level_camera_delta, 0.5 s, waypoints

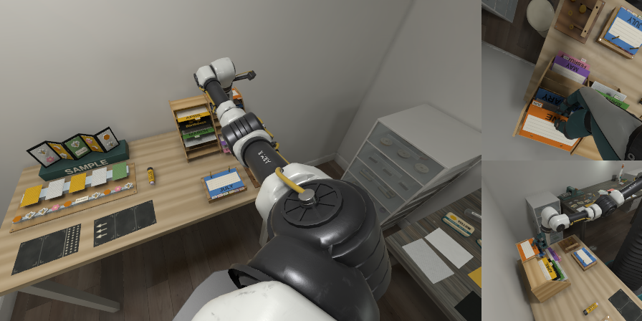R -64 491 805, -14 47 87, 7 88 -46, 2, tips 15 38 124, 24 54 126, 6 55 125, -10 40 66, -21 39 59. Base. Head -55 48. Camera 710, 0 74 67, 100 0 0

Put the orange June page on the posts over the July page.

R517489460500500500498t501513495i498493498m500494498r500500497l500500497 B500500500
